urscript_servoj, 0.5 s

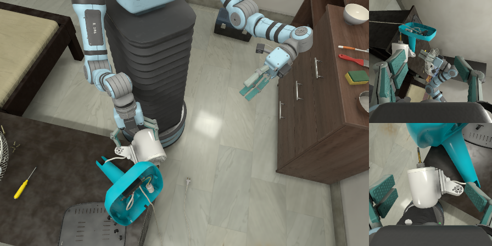R joints 27 17 104 17 -110 21, 473 -295 213, 35 -2 -94, -29 -95 -9, 119. L joints 64 6 47 72 -96 22, 572 54 398, 11 -92 -38, 7 -37 93, 88. Torso joints 382. Camera 805 -392 966, -36 32 -88, 54 83 9
servoj([0.4742, 0.3022, 1.8175, 0.2969, -1.9196, 0.3738]) # right
rq_move(3) # right
servoj([1.1104, 0.1129, 0.8272, 1.2490, -1.6710, 0.3778]) # left
rq_move(68) # left
set_torso([0.382])

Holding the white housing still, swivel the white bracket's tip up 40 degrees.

servoj([0.5093, -0.0663, 1.4793, -0.3342, -1.8161, 0.0924]) # right
servoj([1.1106, 0.1113, 0.8303, 1.2446, -1.6720, 0.3813]) # left
